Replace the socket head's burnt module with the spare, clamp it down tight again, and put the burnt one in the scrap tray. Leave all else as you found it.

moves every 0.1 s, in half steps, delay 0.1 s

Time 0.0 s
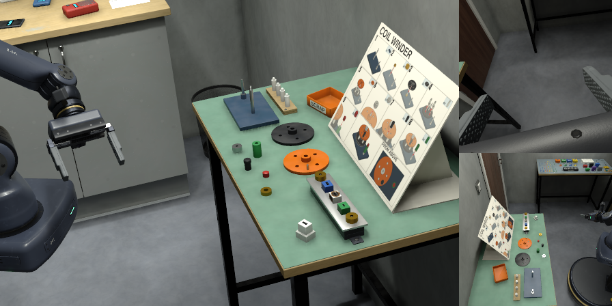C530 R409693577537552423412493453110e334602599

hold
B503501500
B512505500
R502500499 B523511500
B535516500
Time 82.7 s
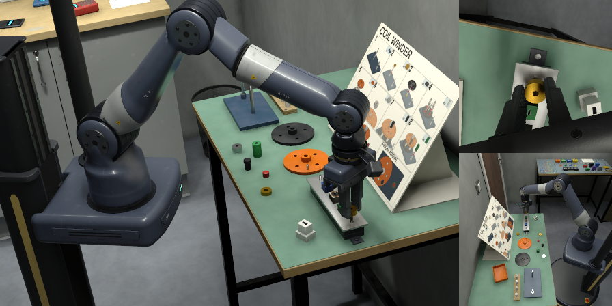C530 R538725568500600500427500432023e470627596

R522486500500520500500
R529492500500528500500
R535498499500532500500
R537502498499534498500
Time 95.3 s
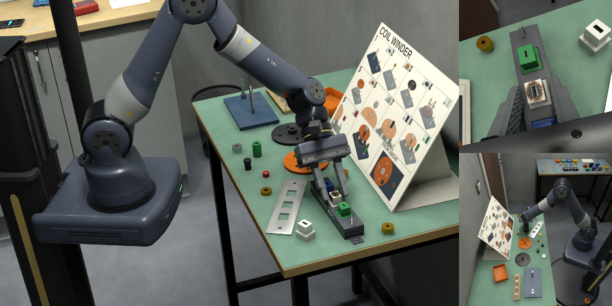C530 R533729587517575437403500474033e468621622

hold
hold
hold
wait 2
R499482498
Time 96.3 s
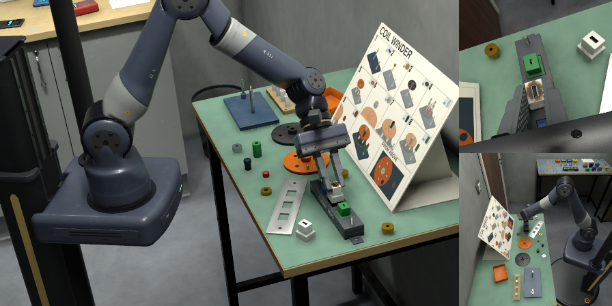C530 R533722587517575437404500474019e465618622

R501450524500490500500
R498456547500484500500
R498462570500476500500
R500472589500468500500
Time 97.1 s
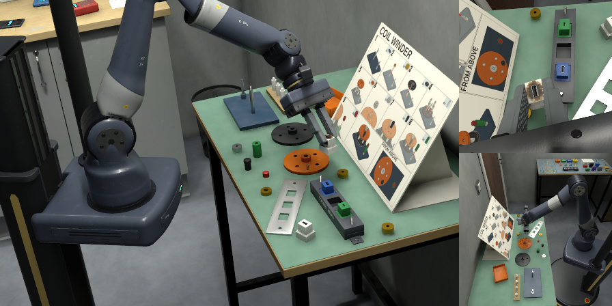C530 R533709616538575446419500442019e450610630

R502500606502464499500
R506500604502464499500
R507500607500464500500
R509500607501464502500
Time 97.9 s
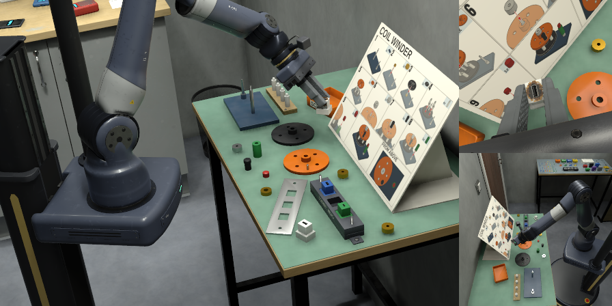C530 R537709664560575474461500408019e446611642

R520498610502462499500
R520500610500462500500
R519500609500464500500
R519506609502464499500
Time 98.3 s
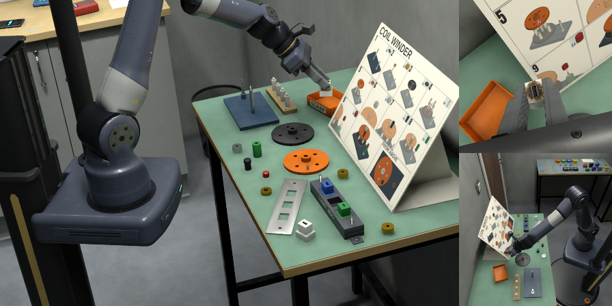C530 R540709685565575489484500401019e449614650

R519516604502466499500
R516532588500472500500
R512544567500478500500
R507544537502486499500
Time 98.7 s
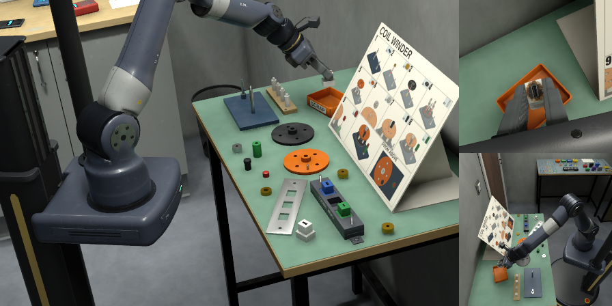C530 R545714709565576506510499401019e454621658

R502532513502494499500
R498518501
hold
hold
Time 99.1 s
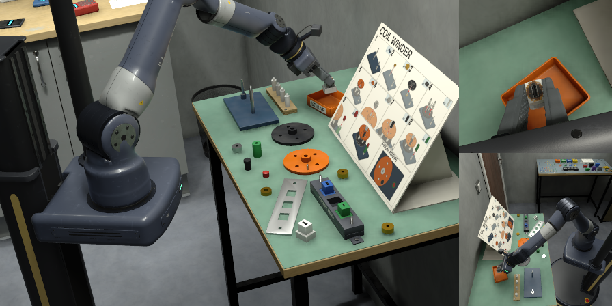C530 R545720713565575510515500401019e457625662

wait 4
R499496498
hold
hold
hold
R499512498
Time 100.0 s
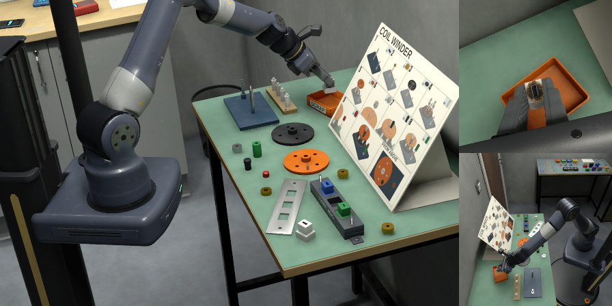C530 R545720713565575510515500401019e457625662

R499526498
R499536498
R497536499
R497534499
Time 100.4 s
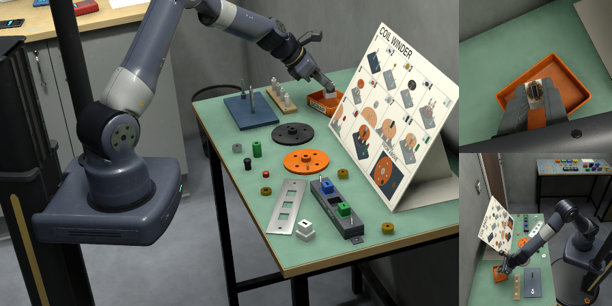C530 R546725713565575510514500401019e459627663

R499526498
R499516498
R499510498
hold
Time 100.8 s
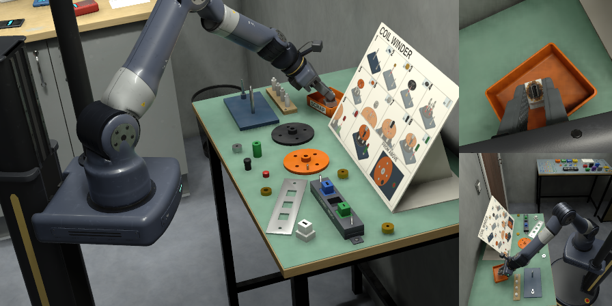C530 R545731713565575510515500401019e461630665

hold
R497500499500500500515
hold
hold
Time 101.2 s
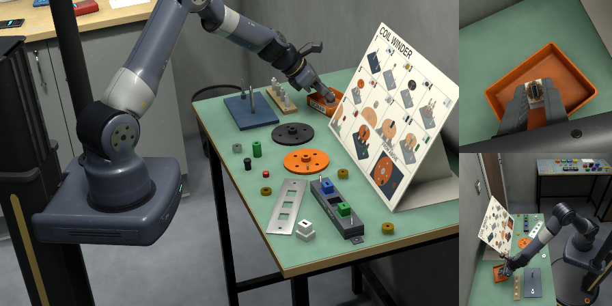C530 R546731713565575510515500401019e461630665

R499498498
R499494498
R499480498
R498462496
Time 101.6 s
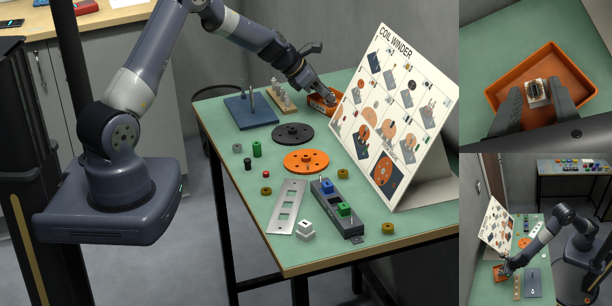C530 R545732713565575510515500401034e461630665

R497452488
R494452474500504500510
R488462443500512500500
R483474413501518502500
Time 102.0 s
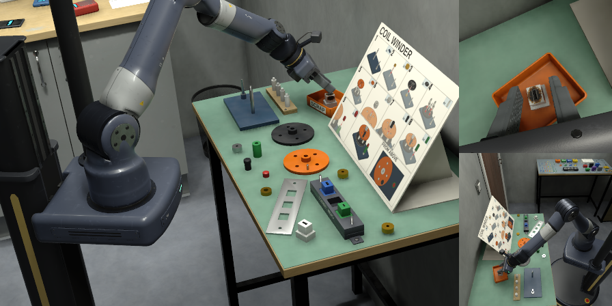C530 R545724711565575509514500401034e458625661

R478484395501520502500
R477494391500522500500
R477500387500524500500
R477500387500522500500
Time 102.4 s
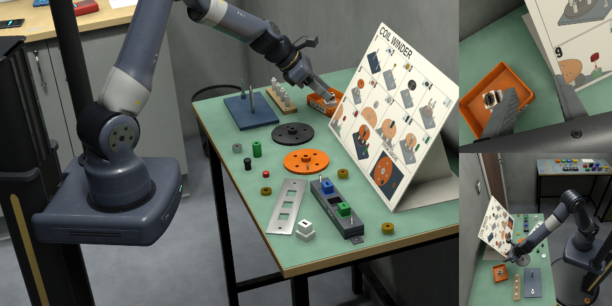C530 R541719689566576500499501400044e453618652

R477498387498522501500
R476498390498522501500
R476498390500524500500
R475500388501524502500
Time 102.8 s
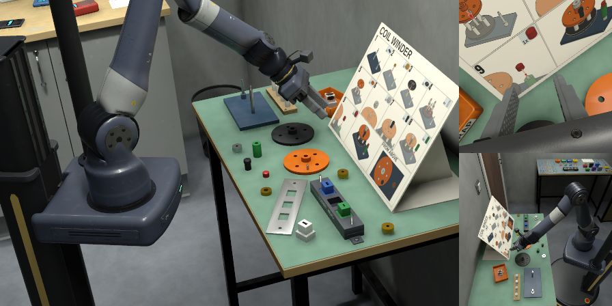C530 R537719668565576490484500401044e450613643

R476500385499522503500
R476498385498522501500
R475498388500522500500
R473500389500524500500
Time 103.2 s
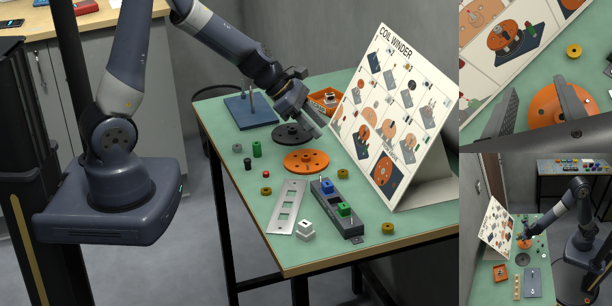C530 R531719641561576478466500406044e446609634

R474498386500524500500
R476498390500522500500
R476498390500522500500
R473500389498522501500
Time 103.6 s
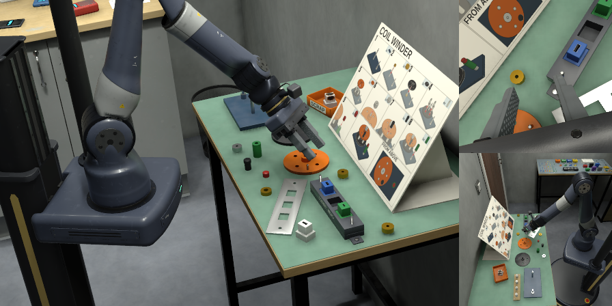C530 R526719617556577469451501413044e443607626

R473500389498524501500
R475500388501524502500
R475498388501522502500
R474500390498522501500
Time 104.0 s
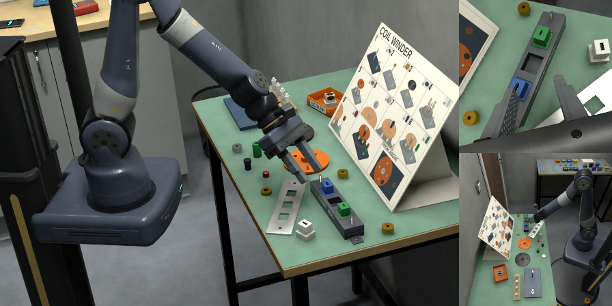C530 R521720596551577461438501421044e442606619

R475506397498522501500
R478514413500518500500
R486520443500512500500
R492524470
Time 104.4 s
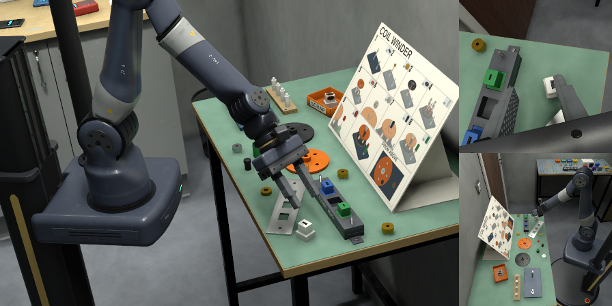C530 R516721574543577454427500432044e444607611

R497514490
R499504498
hold
hold
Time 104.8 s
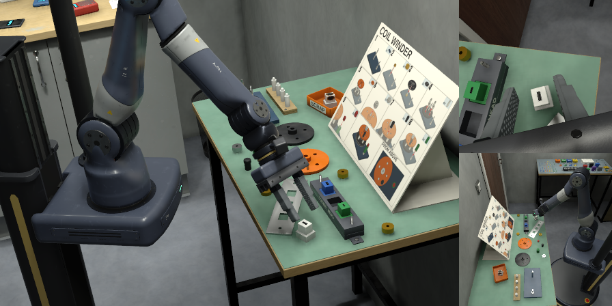C530 R515724568542577452424500435044e447609609

hold
hold
R499500503
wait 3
R498512501500500500490
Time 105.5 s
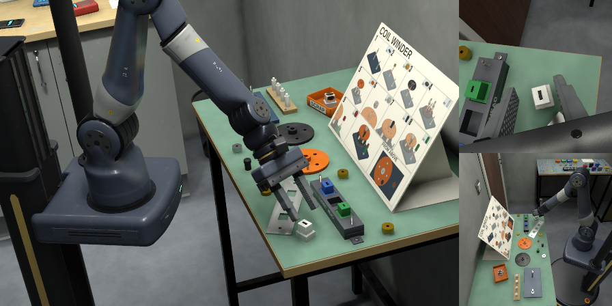C530 R515724568542577452424500435044e447609609

R498526501
R497534499
R497530499
R498522501
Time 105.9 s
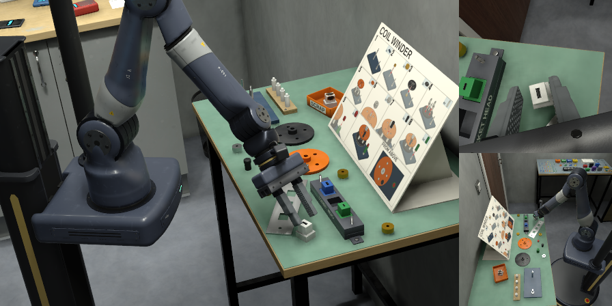C530 R515728568541577452424500435034e451611608

R500512500
hold
hold
R497500499499500498466
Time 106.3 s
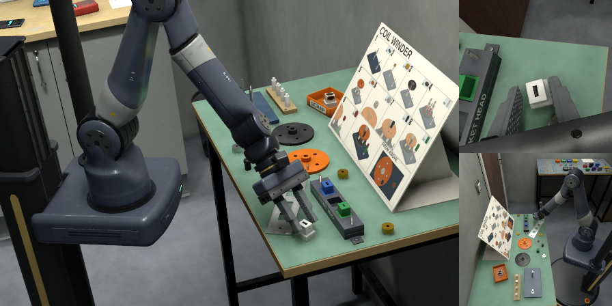C530 R515732568541577452424500435034e454612607

hold
R498500501500500500500
hold
hold
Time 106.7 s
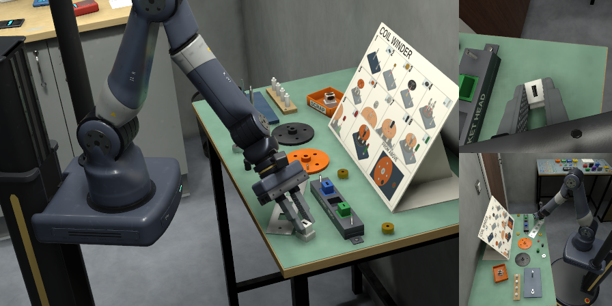C530 R515733568542577452424500435020e454612607

hold
R499482498
R500460500
R504434505500504500500
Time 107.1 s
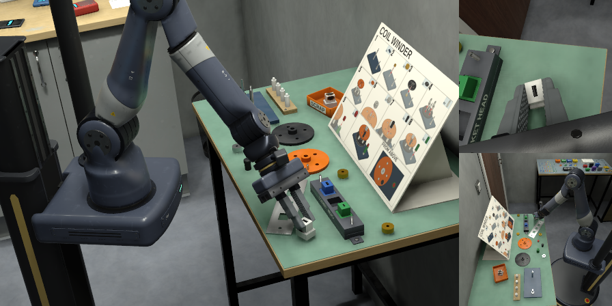C530 R515731568542577452424500435019e453612608

R512420512500510500500
R524428526500518500500
R533446537500524500500
R542468546500530500500
